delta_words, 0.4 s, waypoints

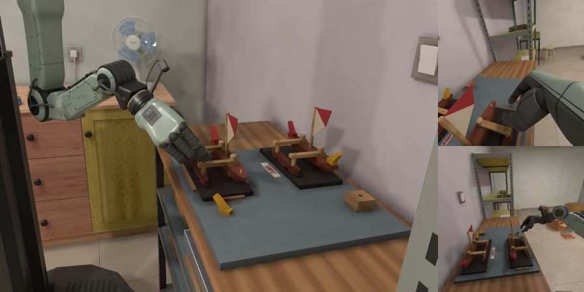R -29 326 803, 67 71 23, 30 2 -95, 14, tips 20 33 148, 20 79 150, 8 52 89, -14 48 80. Camera 1293, 1 36 93, 100 -3 0

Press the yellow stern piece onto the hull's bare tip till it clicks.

R right 1 down 12 near 34 cw 25 tipleft 1 open 1t500500500i500500500m500500500r500500499
